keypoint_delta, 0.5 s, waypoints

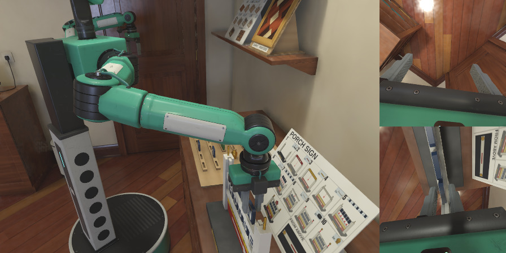R 132 468 476, 0 100 0, 99 0 13, 22. L -377 271 1684, 0 100 0, -67 0 74, 110. Base. Camera 705, -2 44 90, 100 5 0

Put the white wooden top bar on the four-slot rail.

R506464533500500500500500500 L500500500 B500500500
